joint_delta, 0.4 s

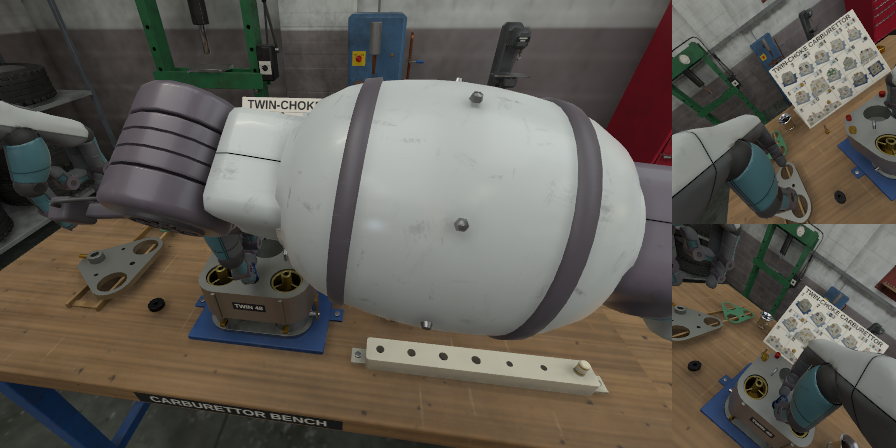R joints 131 34 -85 121 58 -86 78, 685 32 978, 6 1 -100, 98 17 7, 1, tips 22 43 153, 24 74 155, 9 55 79. L joints 128 65 -72 120 72 -85 52, 702 279 1044, 0 1 -100, -100 2 0, 23, tips 21 -28 154, 23 -88 155, 8 -54 93. Torso joints 301. Camera 385 -147 1284, 80 14 -59, 16 -99 -1

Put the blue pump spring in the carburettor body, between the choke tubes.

R493501497502490503502499t501508498i501492498m500500500 L500500500500500500500501t500500500i500500500m500500500
